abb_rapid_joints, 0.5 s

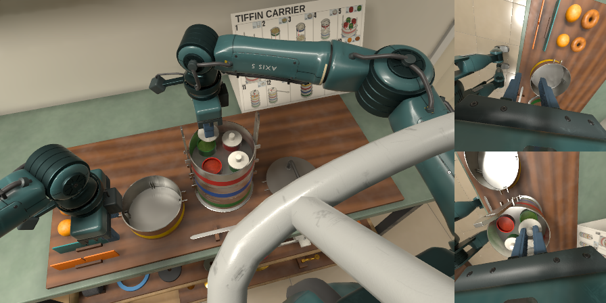R joints 100 6 -96 65 -79 90 -23, 527 5 231, 0 0 -100, 99 -13 0, 12. L joints 122 56 -124 118 103 -76 -42, 397 247 195, 0 -1 -100, 99 -12 0, 36. Torso joints 455. Base. Camera 129 99 748, 52 -18 -83, -35 -94 -2
T_ROB_R: MoveAbsJ [100.3,5.9,-95.7,65.4,-79.0,90.3,-23.3], vmax, fine, tool0;
T_ROB_R: g_MoveTo 12.3;
T_ROB_L: MoveAbsJ [122.3,56.2,-124.3,118.2,102.6,-75.8,-41.9], vmax, fine, tool0;
T_ROB_L: g_MoveTo 36.3;
Set_torso [455.1];
Set_base [0.0,0.0,0.0];

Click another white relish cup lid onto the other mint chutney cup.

T_ROB_R: MoveAbsJ [100.1,4.7,-95.6,64.8,-79.2,90.0,-24.0], vmax, fine, tool0;
T_ROB_R: g_MoveTo 0.0;
Set_base [-0.2,-0.2,0.0];
